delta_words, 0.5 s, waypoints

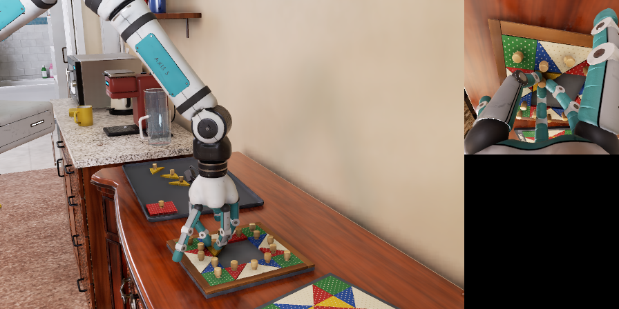R -44 467 958, -1 100 0, 93 0 -36, 10, tips 0 -12 148, 103 -34 137, 8 11 148, -8 11 147, -104 -34 137. Camera 499, 0 28 96, 100 1 0

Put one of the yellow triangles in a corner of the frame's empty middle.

R left 2 down 1 away 1 tipaway 0 close 10t500503498i500500500m498497498r501497500l499500499
